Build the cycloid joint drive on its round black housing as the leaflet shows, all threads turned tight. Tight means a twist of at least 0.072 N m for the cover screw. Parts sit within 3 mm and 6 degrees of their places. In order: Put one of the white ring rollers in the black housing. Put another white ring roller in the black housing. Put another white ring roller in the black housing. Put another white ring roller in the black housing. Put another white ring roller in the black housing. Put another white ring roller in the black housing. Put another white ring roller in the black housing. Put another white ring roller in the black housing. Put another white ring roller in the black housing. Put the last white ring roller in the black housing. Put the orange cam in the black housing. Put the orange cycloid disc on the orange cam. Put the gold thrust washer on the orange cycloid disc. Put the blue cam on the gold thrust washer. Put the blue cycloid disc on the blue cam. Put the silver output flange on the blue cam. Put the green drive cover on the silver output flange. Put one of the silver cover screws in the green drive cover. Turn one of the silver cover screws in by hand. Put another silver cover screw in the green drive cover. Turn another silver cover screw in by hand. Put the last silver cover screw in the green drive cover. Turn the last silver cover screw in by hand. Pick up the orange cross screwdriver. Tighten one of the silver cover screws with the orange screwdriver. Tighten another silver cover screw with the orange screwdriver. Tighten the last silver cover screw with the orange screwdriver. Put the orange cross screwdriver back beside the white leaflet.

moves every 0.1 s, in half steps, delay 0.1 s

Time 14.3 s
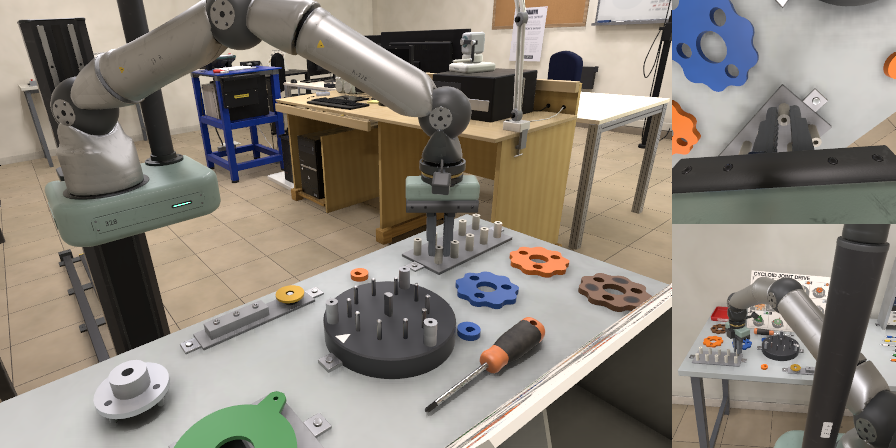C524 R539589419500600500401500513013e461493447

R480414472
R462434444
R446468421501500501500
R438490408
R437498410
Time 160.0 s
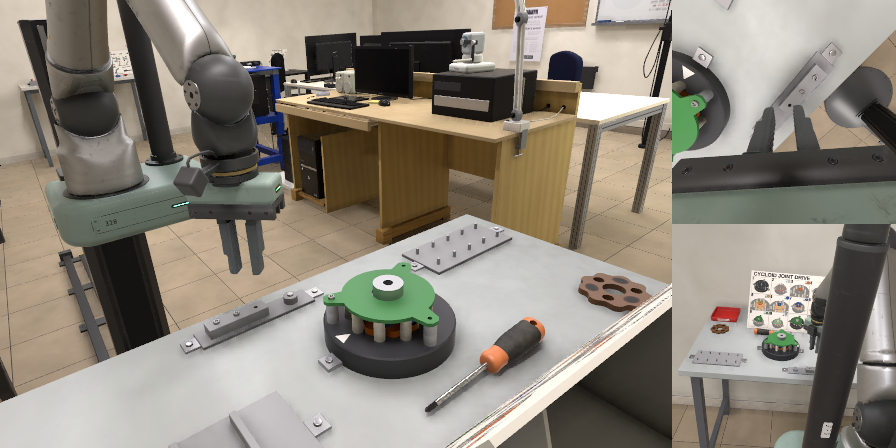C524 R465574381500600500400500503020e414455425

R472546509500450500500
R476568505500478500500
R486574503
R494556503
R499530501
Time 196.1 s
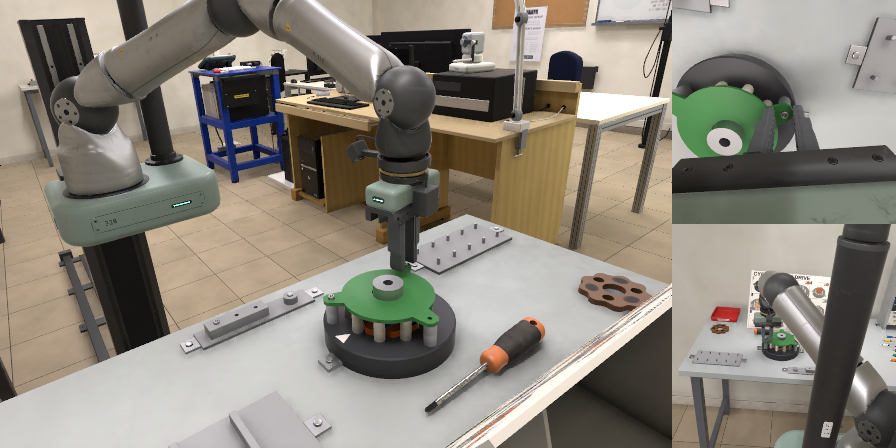C524 R520580393500600500567500575020e461489453

R487450496500492500500
R459460491500462500500e476456505
R430480486500432500500e467444499
R418494482500418500500
R413498481500416500500
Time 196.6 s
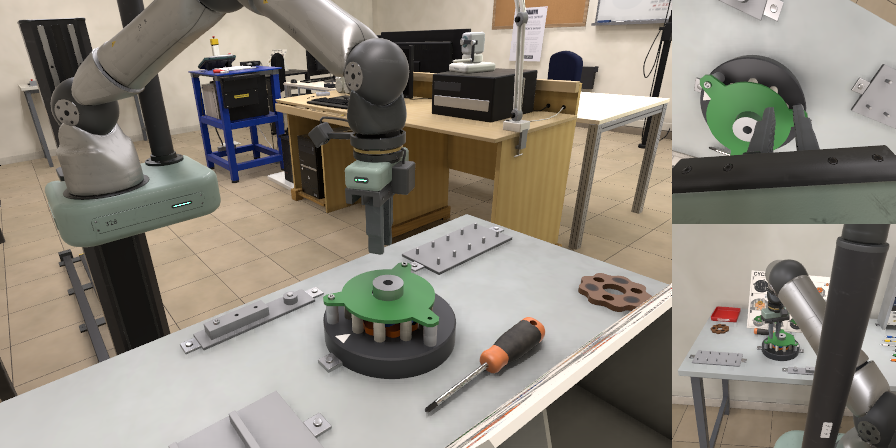C524 R507572390501600500529500596020e453476452

R412500482501416501500
R410500481501414501500
R410500481500414500500
R412500482500416500500
R412498482499416501500
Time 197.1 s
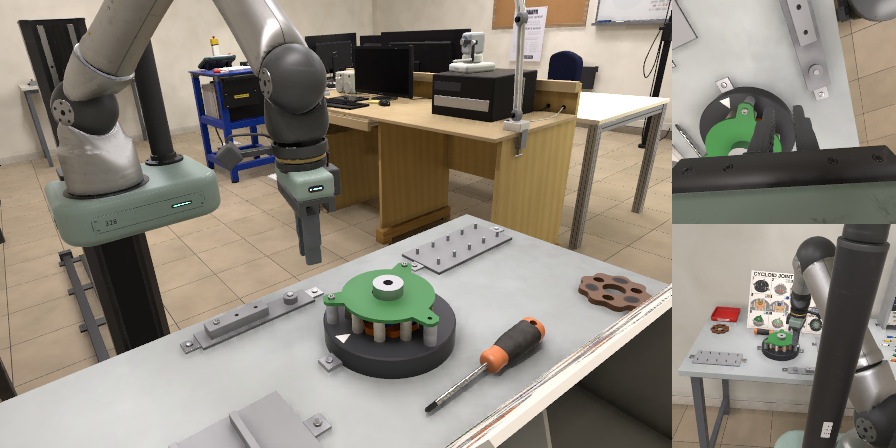C524 R483572385501600500451500587020e439462445

R412500482499414501500
R415502482500414500500
R418508482501416501500
R429522485501420501500
R442540489500432500500
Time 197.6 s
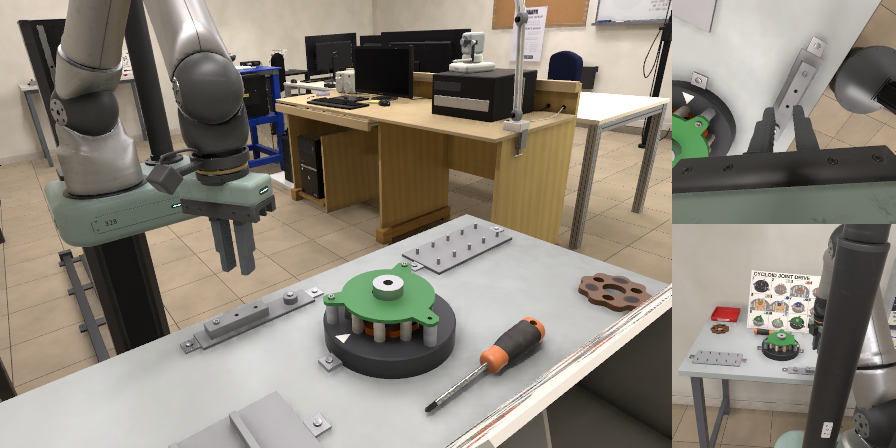C524 R462573380500600500405500533020e426455438

R456566491500460500500
R472582495
R489570497
R496544499
R500518500
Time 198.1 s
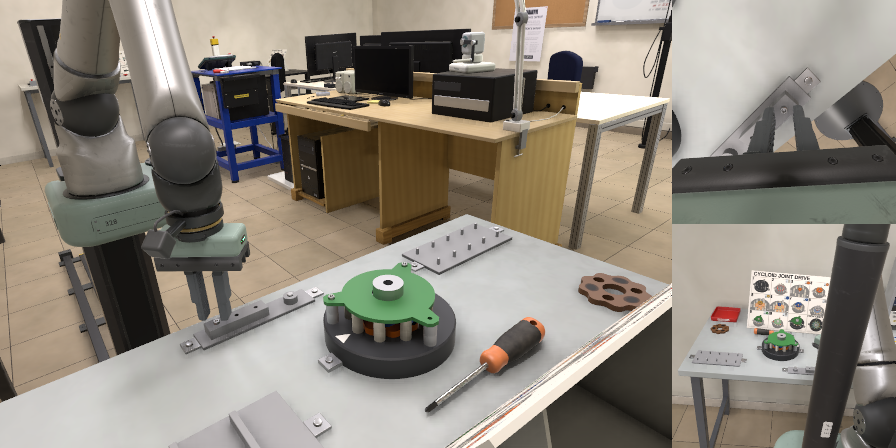C524 R454590379500600500400500508020e425460428

R500506500
R500500500
hold
R500500500500500500480
hold
hold
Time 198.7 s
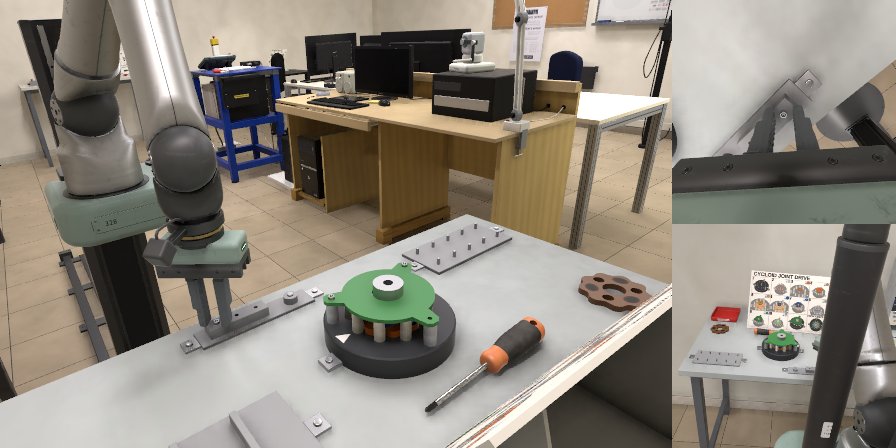C524 R453592378500600500400500508018e426461427

hold
R500492500
R500468500
R503438500
R515414495500494500500
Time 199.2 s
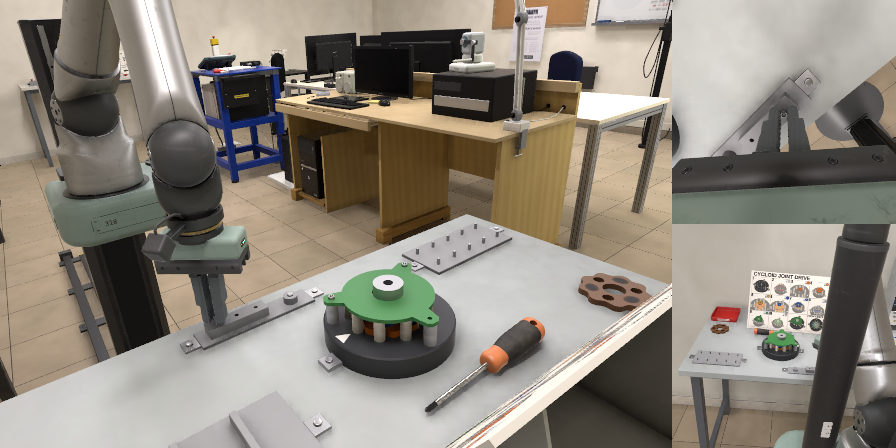C524 R453587378500600500400500508008e423458430

R530408492500482500500
R541434489500454500500
R549466486500426500500
R559488484499416501500
R566498483497414500500
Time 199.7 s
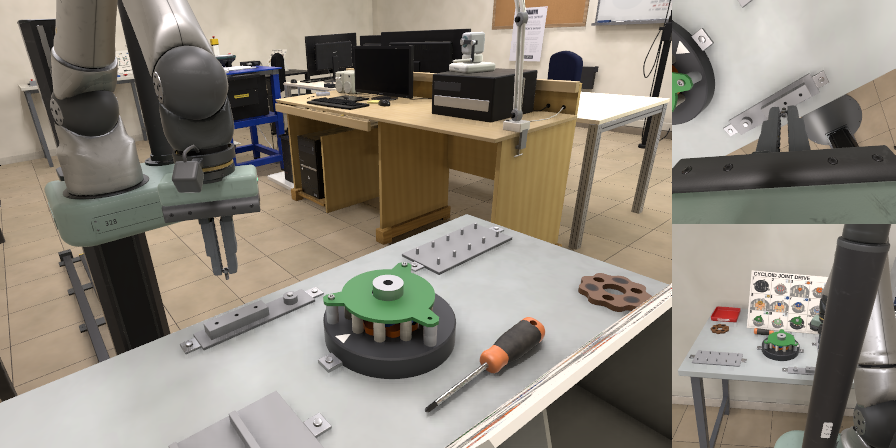C524 R462570376500600500403500475008e420454432

R570502481499414499500
R572500480499414499500
R570500481499414499500
R572500483499414499500
R570500481497414500500
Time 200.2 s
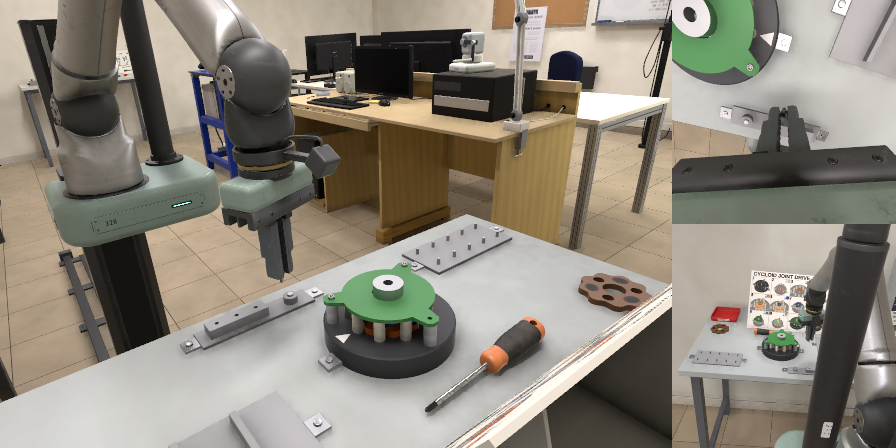C524 R483570371501600499461500408008e426465422

R570500481497414500500
R570500481497416500500
R572502480497414500500
R572502483497414500500
R572500483497414500500
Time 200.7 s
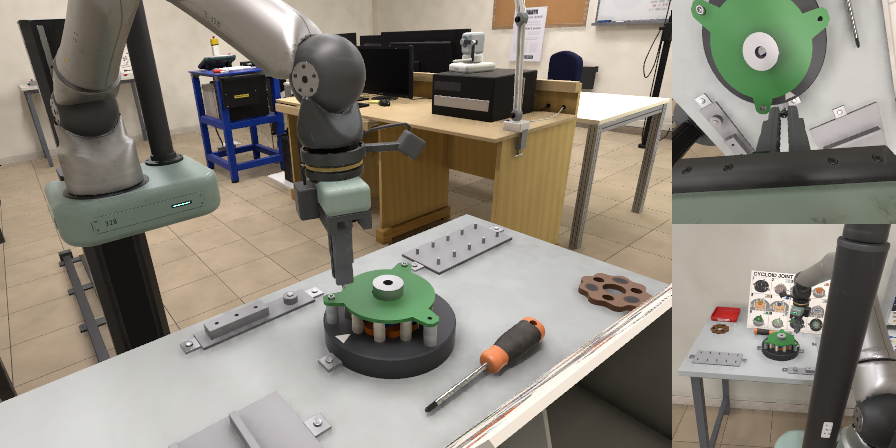C524 R501570366502600498533498406008e431476415

R570500481496414499500
R570504481496416499500
R566510483497420500500
R553520485497432500500
R532530492497460500500
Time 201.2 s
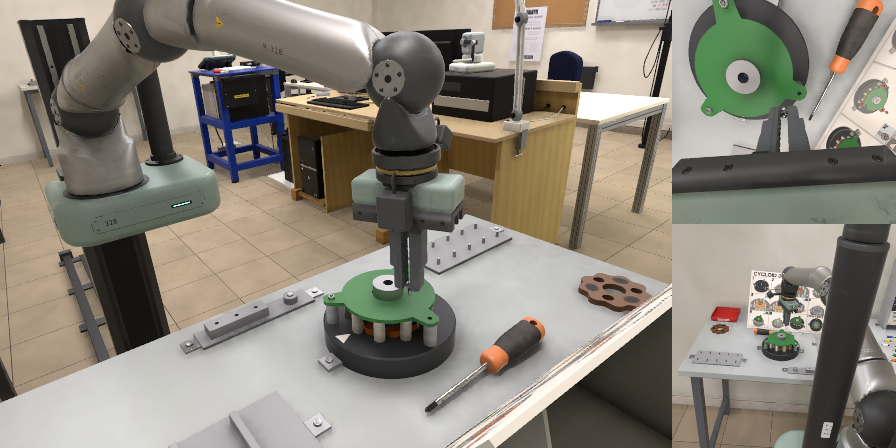C524 R520570361503600498591497458008e443498411

R513532498
R503520500
hold
hold
R500500500
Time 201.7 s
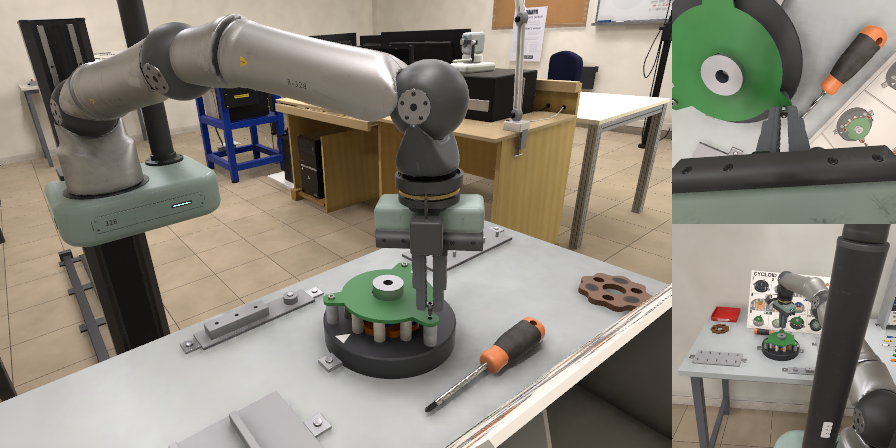C524 R524576360503600497597496475008e447508411

hold
hold
R500502500
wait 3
R500502500
R500506500
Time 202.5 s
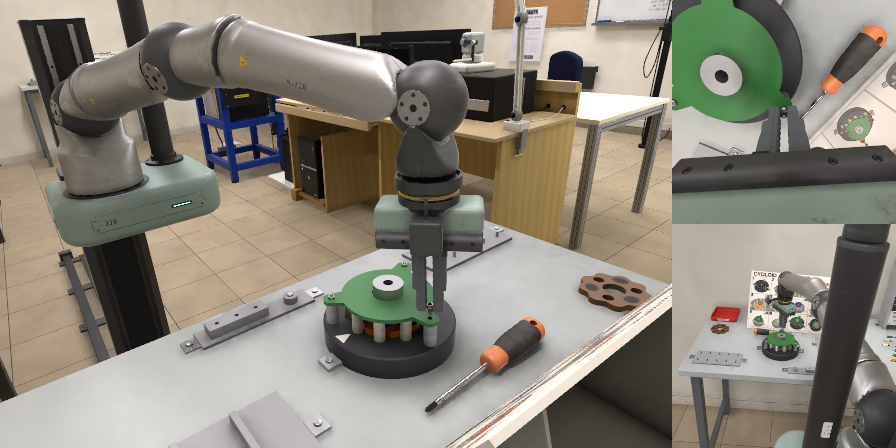C524 R524577360503600497597496475008e447508411

R500510500
R500512500
R500512500
R500512500
R500508500
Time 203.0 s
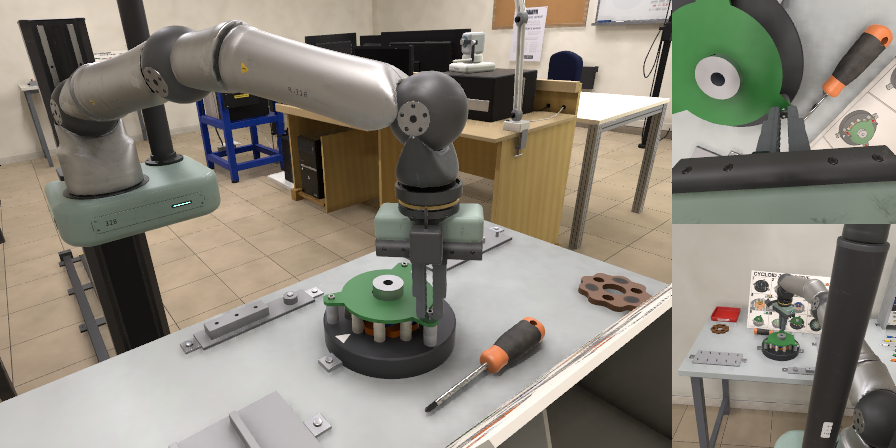C524 R524580360503600497597496475008e447509411

hold
hold
R499504501501542499500
R499504501504584498500
R499504501506600497500
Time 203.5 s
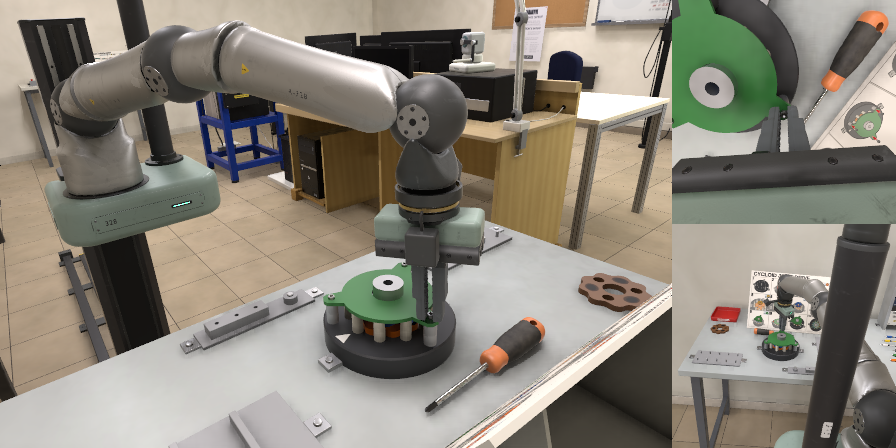C524 R524580360504600497589495454008e447509411

R500504500504602498500
R500502500504602498500
R500502500503602497500
R500502500503602497500
R500502500504602498500
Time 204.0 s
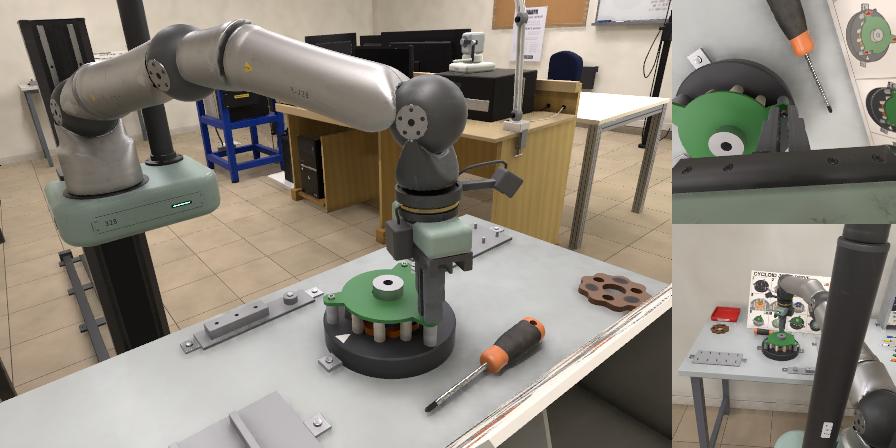C524 R524580360503600497504497400008e448509413

R500502500506602497500
R500502500503600497500
R500502500503600497500
R500502500503602497500
R500502500503602497500
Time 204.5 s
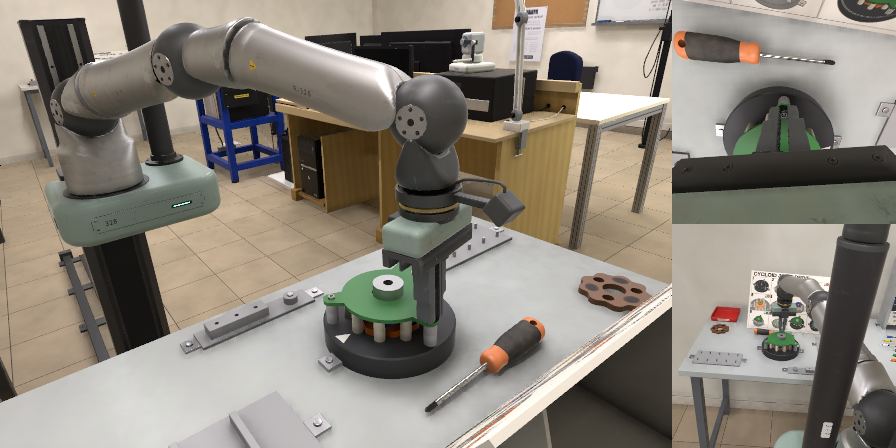C524 R524580360503600497426501433008e449508414

R499502499504600496500
R499502499504600496500
R499502499504602498500
R499502499504602498500
R499502499503600497500
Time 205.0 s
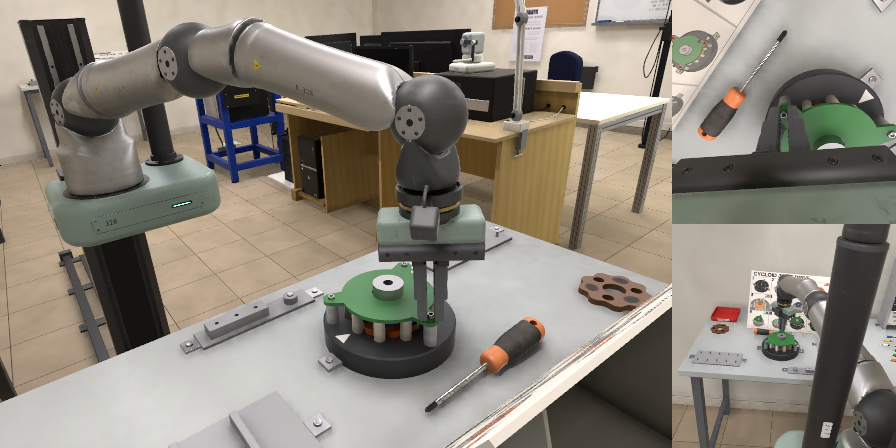C524 R524580360503600497403504523008e451508416

R499502499503600497500
R499502499504602498500
R499502499504602498500
R499502499503600497500
R499502499503600497500
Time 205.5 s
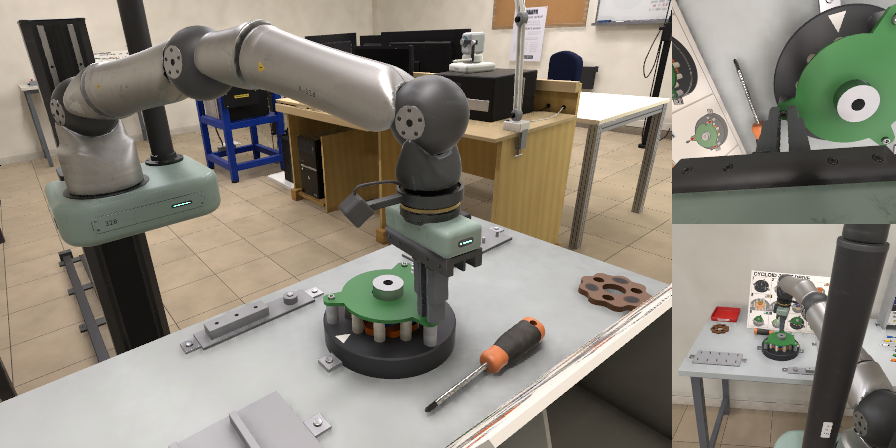C524 R524580360504600497472504596008e452509418

R497502500504602498500
R497502500504602498500
R497502500503594497500
R497502500501558499500
R497502500501520501500
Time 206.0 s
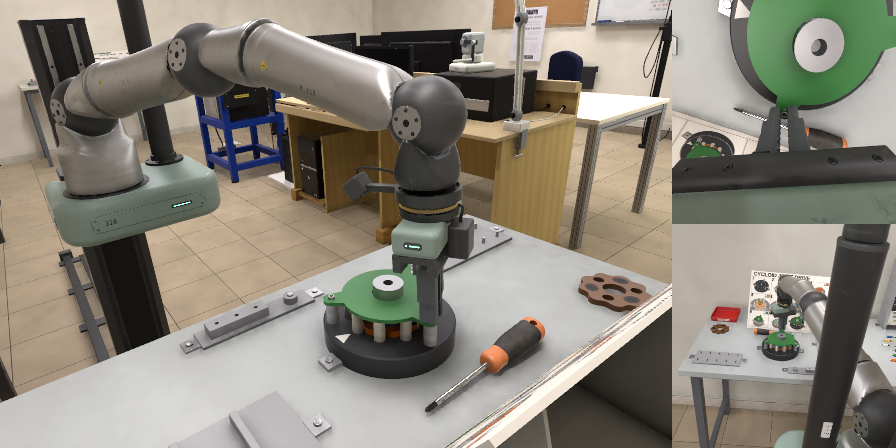C524 R524580360504600497552501586008e453508420

hold
hold
R497502500500498500510
R497502500500498500507
R499500501
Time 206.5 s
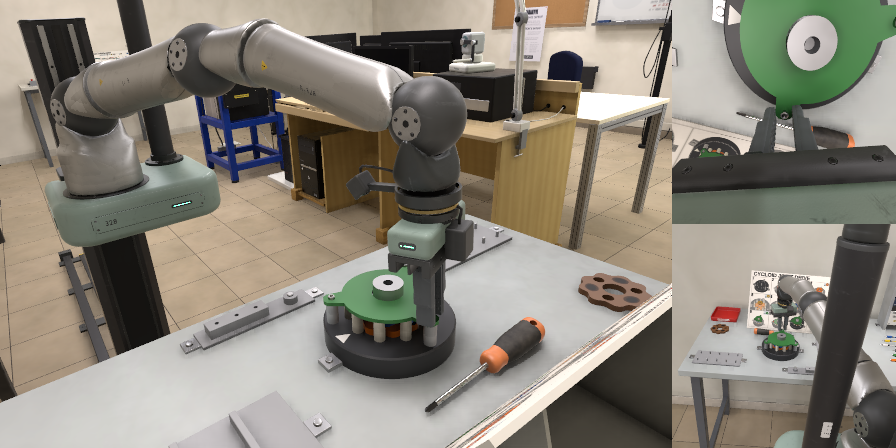C524 R524580360504600497553500585018e453508419

R501498501
R501498501500492500500
R500500500499456501500
R500500500497418503500
R500500500497400503500
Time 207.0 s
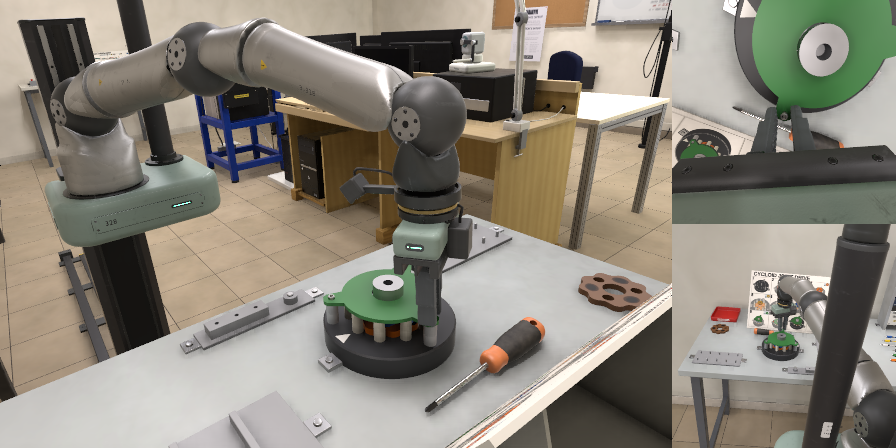C524 R524580360504600497523502597015e453508419

R500500500497396503500
R500500500497396503500
R500500500497396503500
R500500500496396502500
R500500500496396502500
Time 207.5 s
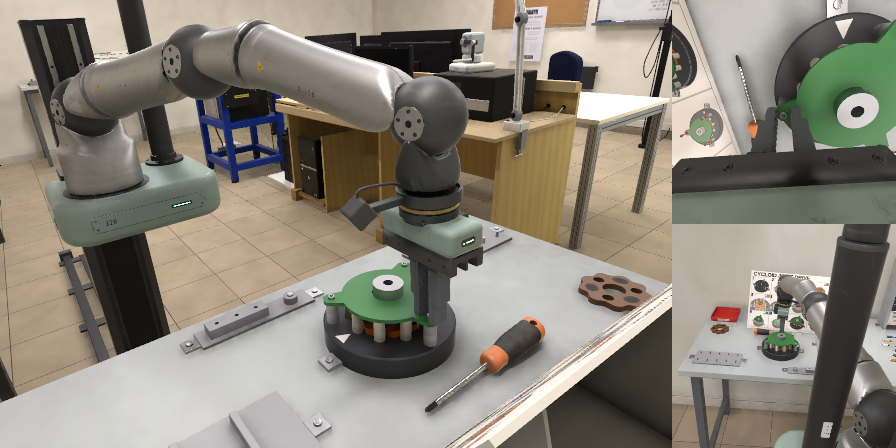C524 R524580360504600498431504572015e451508417

R500500500496396504500
R500500500496396504500
R500500500497396503500
R500498500497396503500
R500502500497396503500
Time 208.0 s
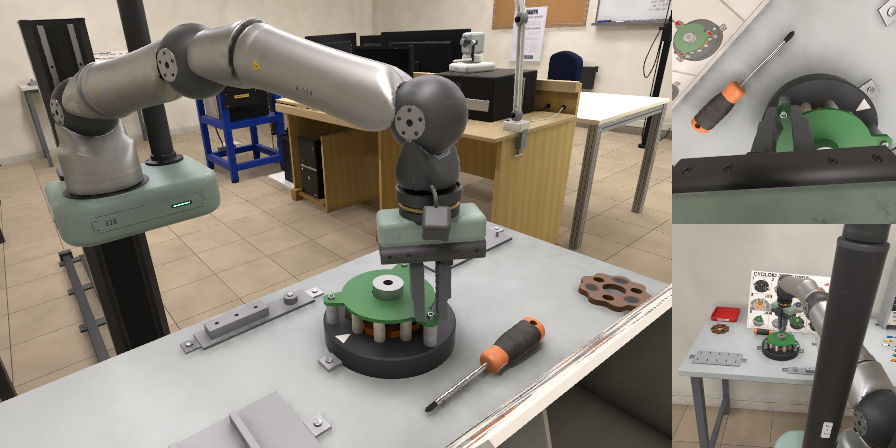C524 R524580360503600497400503491015e451509416

R500500500496396502500
R499500499496396502500
R500500500497396503500
R500502500496396504500
R500500500496396504500
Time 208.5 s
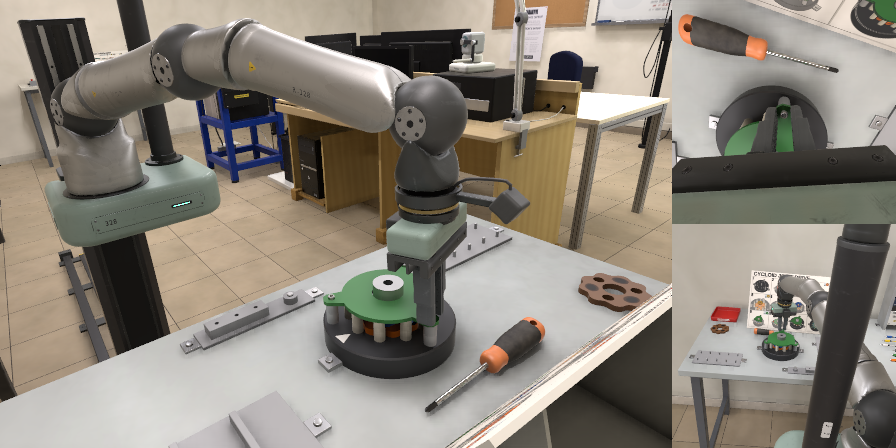C524 R524580360503600497462499408015e449509414

R500498500497396503500
R500500500497396503500
R500500500496396502500
R500500500496396502500
R500500500497396503500
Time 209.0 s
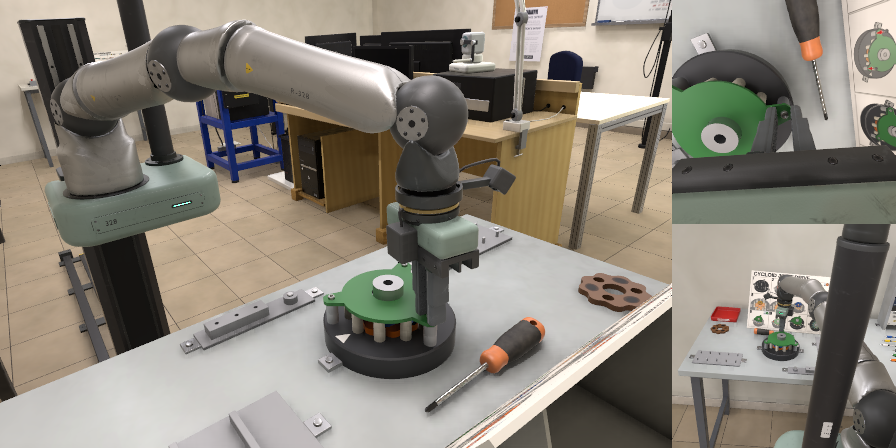C524 R524580360504600497557496418015e448509412

R500502500497396503500
R500502500496396502500
R500500500496404502500
R500498500497440503500
R500500500499478501500
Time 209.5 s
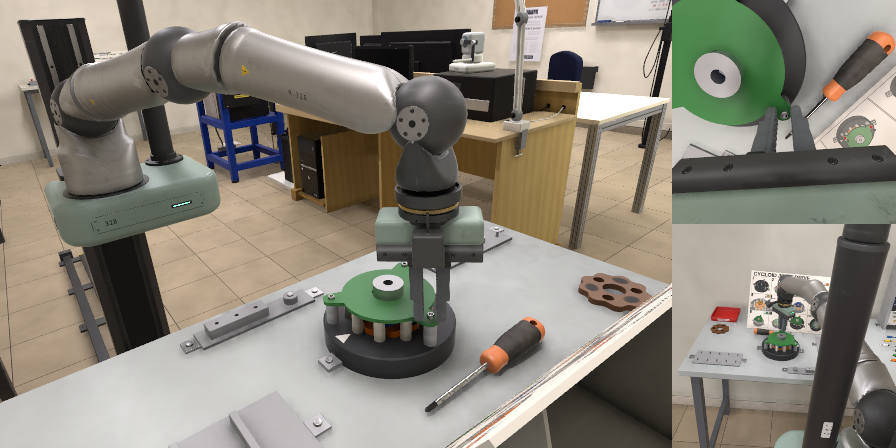C524 R524580360504600498599496486015e447509411

hold
R500500500500502500485
hold
hold
hold
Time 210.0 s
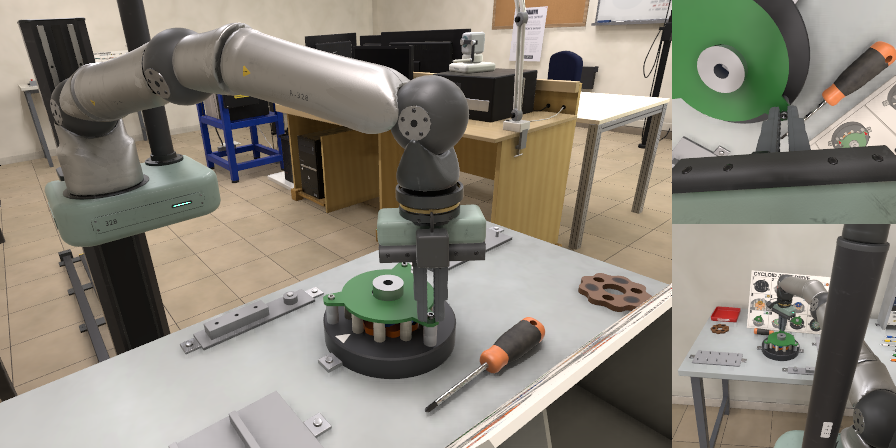C524 R524580360503600497599496490008e447510411

R500500500500506500500
R500500500501544499500
R500500500503584497500
R500500500503600497500
R500500500503604497500
